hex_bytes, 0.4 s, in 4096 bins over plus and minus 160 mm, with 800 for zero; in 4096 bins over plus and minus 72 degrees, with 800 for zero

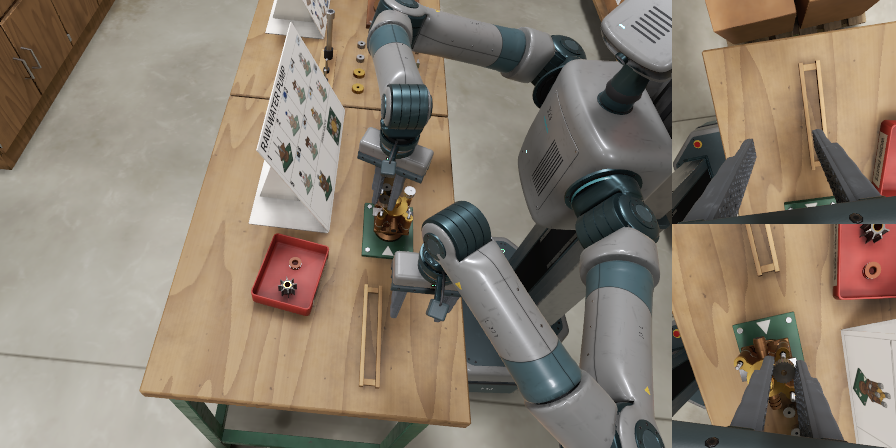R 146 784 588, 1 100 1, -90 0 43, 24. L 188 773 335, 0 100 0, -100 0 8, 67. Base. Camera 944, 5 83 55, 100 -6 0

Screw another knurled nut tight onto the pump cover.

8077FC8218048087DFFFD7FC8017FF8008008007AA800800800
